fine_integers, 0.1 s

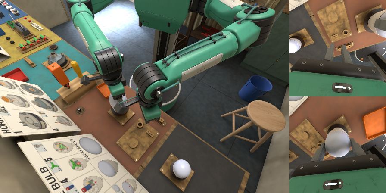R 702 44 154, -1 0 -100, -61 -79 0, 72. L 742 201 182, 0 0 -100, -73 -69 0, 22. Base. Camera 958 278 657, -52 -21 -83, -43 90 3
70234,4382,15434,-29714,10171,97,7172,74219,20058,18150,-28846,12396,-52,2203,0,0,0

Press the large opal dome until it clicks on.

70138,4400,15754,-29703,10175,53,6776,74235,20079,18142,-28850,12394,-59,2203,4,-9,2
